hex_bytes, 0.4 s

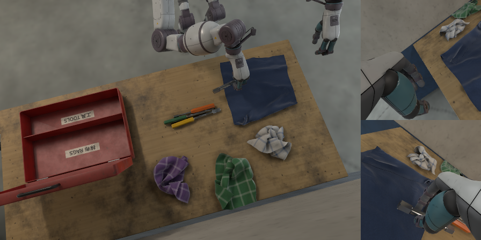R 221 1153 549, -3 100 1, 28 2 -96, 13, tips 21 42 153, 30 74 155, 6 78 154. L 582 1086 678, 1 100 -8, -16 8 98, 36, tips 21 -30 153, 30 -86 155, 6 -86 154. Base. Camera 2020, -3 96 29, 100 4 0

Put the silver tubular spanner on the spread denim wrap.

B797D78177FA813965FFD800800800800800800800800800800800800800800800B1B800800800800800800800800800800800800
